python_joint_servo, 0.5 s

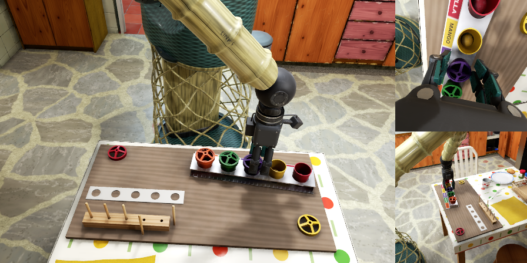R joints 126 23 37 118 -71 -45 10, 633 -88 780, 1 0 -100, 87 -49 1, 54. Torso joints 532. Camera 1096 -445 1401, -68 26 -68, 35 94 2
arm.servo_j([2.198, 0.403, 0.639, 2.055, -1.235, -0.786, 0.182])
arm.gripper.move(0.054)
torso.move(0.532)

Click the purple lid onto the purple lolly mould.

arm.servo_j([2.193, 0.407, 0.642, 2.051, -1.227, -0.790, 0.171])
arm.gripper.move(0.065)
